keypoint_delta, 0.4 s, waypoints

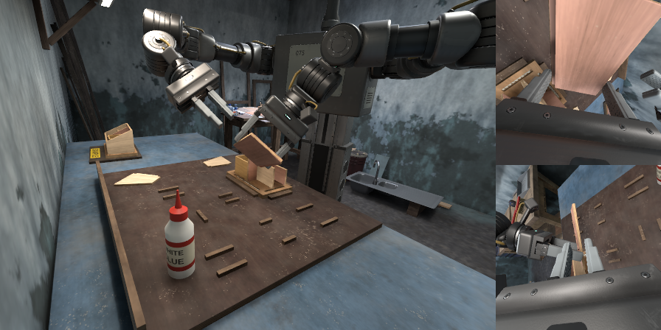R -50 78 518, 72 60 -35, -68 53 -50, 22. L 24 153 539, -63 78 -5, -78 -63 5, 86. Base. Camera 292, 2 33 94, 100 -5 0

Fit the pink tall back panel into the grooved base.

R515516487505491498506494499 L500511507497484504468483481 B500500500
